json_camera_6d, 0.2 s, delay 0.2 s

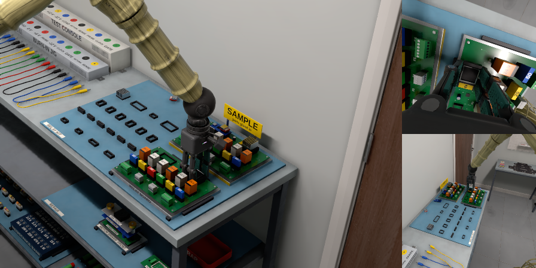R -16 110 1796, -5 83 55, -72 35 -59, 36. Base. Camera 1147, 6 -83 -56
{"arm": {"position": [-0.016, 0.110, 1.796], "rotation": [0.688, 0.429, -0.586, -0.724, 0.351, -0.593], "gripper": 0.036}, "base": [0.000, 0.000, 0.000]}

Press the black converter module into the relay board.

{"arm": {"position": [-0.017, 0.106, 1.796], "rotation": [0.687, 0.436, -0.581, -0.724, 0.347, -0.596], "gripper": 0.051}, "base": [0.000, 0.000, 0.000]}
